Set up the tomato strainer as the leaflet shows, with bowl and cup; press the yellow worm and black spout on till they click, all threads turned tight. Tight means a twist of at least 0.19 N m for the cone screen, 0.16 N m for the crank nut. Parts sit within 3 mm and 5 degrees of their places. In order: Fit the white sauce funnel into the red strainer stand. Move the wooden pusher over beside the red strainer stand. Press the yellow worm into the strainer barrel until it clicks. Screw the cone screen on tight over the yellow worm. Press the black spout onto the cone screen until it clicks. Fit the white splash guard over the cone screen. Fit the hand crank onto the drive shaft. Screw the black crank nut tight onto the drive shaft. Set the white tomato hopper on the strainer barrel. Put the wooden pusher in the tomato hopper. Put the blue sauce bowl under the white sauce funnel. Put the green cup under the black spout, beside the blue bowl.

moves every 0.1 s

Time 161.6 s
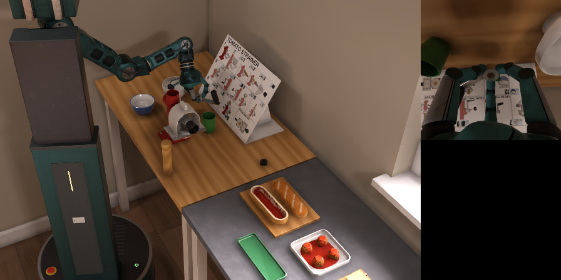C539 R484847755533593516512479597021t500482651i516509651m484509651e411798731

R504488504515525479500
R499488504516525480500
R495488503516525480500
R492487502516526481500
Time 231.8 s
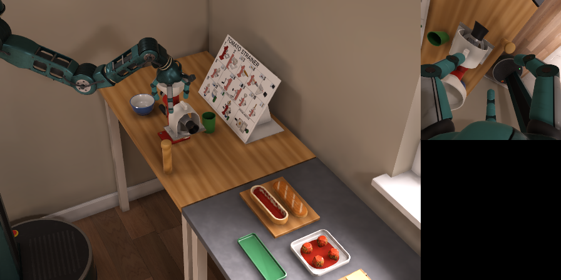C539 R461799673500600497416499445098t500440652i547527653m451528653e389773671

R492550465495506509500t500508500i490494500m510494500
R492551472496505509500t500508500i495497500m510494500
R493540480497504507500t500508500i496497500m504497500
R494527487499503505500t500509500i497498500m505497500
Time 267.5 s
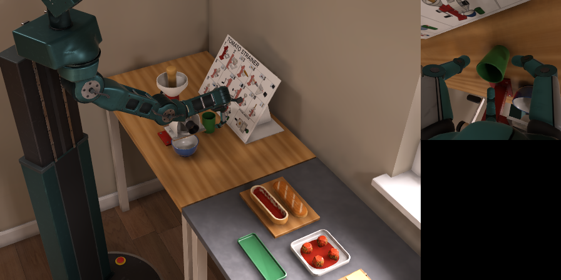C539 R496851724471590531468521408087t500448653i545526652m455526653e455788651

R499513501
R499510501
R499506500500501499500
hold
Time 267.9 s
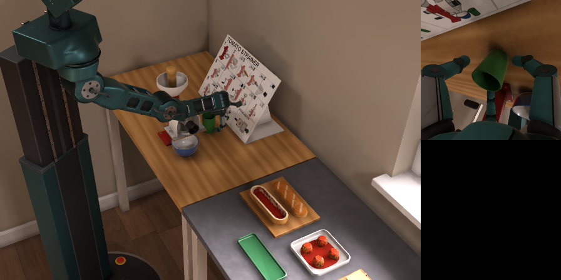C539 R495855724471591531468522408087t500448653i545526652m455526653e456787652

hold
hold
hold
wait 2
Rt500506500i495497500m505497500
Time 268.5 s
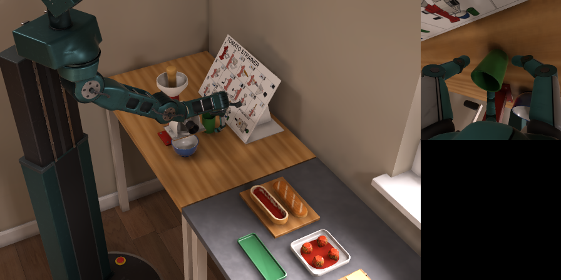C539 R495855724472591531468522408087t500448653i545526652m455526653e456788651

Rt500511500i490494500m510494500
Rt500512500i490494500m510494500
Rt500512500i490494500m510494500
Rt500503499i498499499m503499499
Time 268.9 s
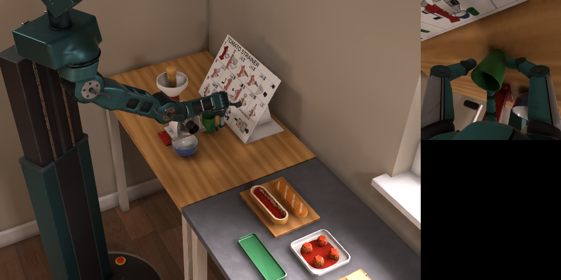C539 R495855724472591531468522408061t500462653i534520653m466520653e456788651

Rt500506498i493496498m507496498
Rt500504500i497498500m504498500
hold
Rt500500501i499500500m501500500
R500500500t500503498i494497498m506497498
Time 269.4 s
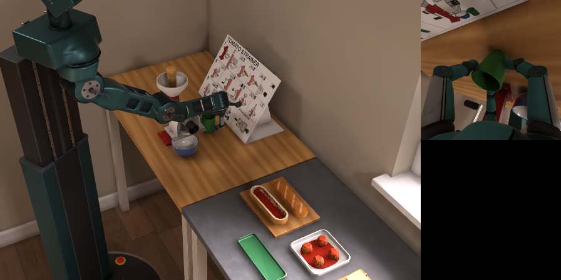C539 R495855724472591531468522408056t500464653i532518652m469518652e456788651

Rt500507497i490494497m510494497
Rt500508497m510494497
hold
hold
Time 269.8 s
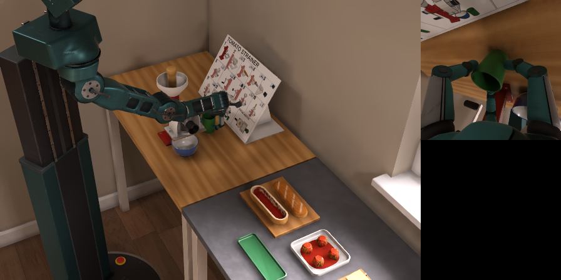C539 R495855724472591531468522408054t500465652i531518652m470517652e456788651

R500495500
R500486500
R500479500
R500477500
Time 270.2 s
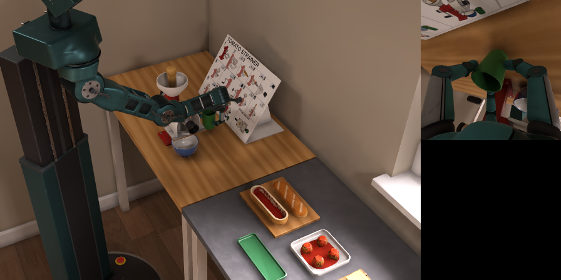C539 R495849724472591531468522408054t500465652i531518652m470517652e454790650

R500481500
hold
hold
R500500500
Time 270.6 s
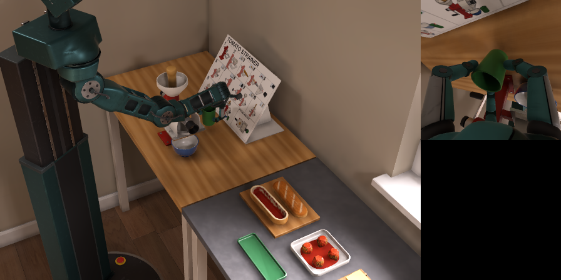C539 R495845724472591531468522408054t500465652i531518652m470517652e454790650

hold
hold
hold
R509497486500500499500
R519494471499500497500
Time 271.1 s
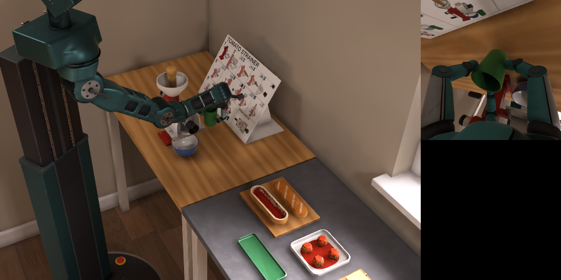C539 R498844720473591531468522408054t500465652i531518652m470517652e454791649

R526492456499500495500
R529491446499501494500
R525493439499501495500
R517496437498500496500
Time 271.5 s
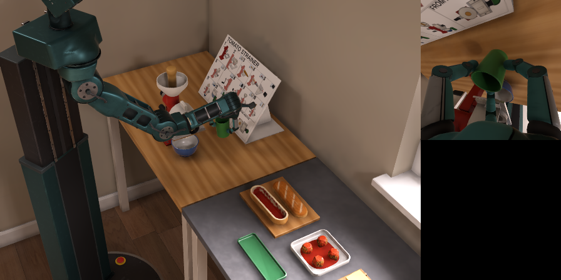C539 R510841697481593530469523408054t500465652i531518652m470517652e456796637

R501503438
R485509439499499501500
R471514442499498504500
R464516447499498506500
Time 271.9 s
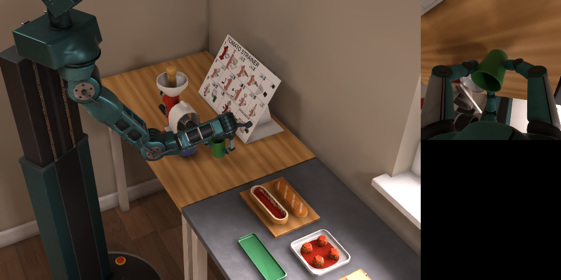C539 R503845670479593529470522407054t500465652i531518652m470517652e449805623

R462516457499499506500
R463515470499499506500
R470513494
R478510516500499502500
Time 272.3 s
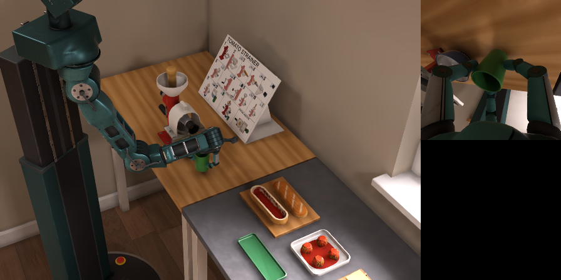C539 R489851661473592528470519407054t500465652i531518652m470517652e436813616

R483508523
R486506520
R492504511
hold
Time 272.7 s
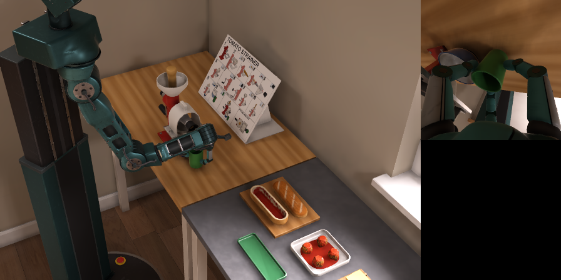C539 R484854668472592527470519407054t500465652i530518652m470517652e432815618

hold
R500499500
hold
hold
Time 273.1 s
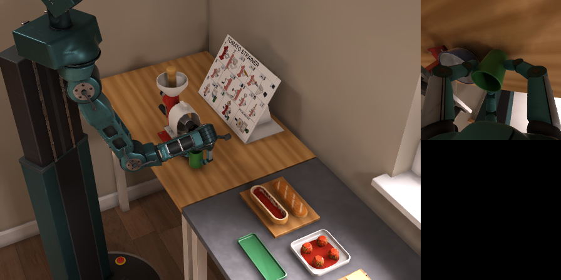C539 R484853668472592528470519407054t500465652i530518652m470517652e432815618

hold
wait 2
R500502499i491494497m509494497
R500504500
R500505500
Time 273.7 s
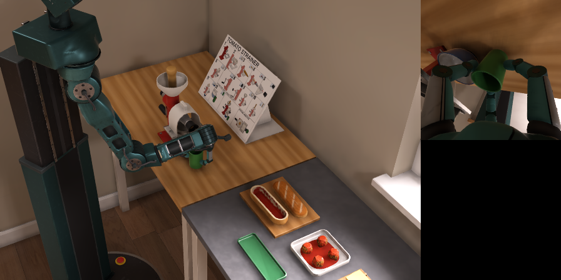C539 R484854668472592528470519407054t500465652i530518652m470517652e432815618

R500504500
R500503500
hold
hold
